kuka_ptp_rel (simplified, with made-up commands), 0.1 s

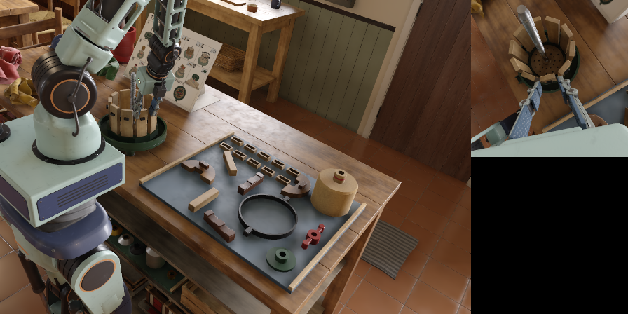R joints 20 33 36 132 16 10 -78, 405 186 163, 11 39 -91, 96 -29 0, 41. Torso joints 457. Base. Camera -375 -702 830, 69 45 -56, 63 -77 15

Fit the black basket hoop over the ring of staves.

PTP_REL {A1 1.68, A2 -1.73, A3 1.17, A4 0.32, A5 0.26, A6 1.66, A7 -0.15}
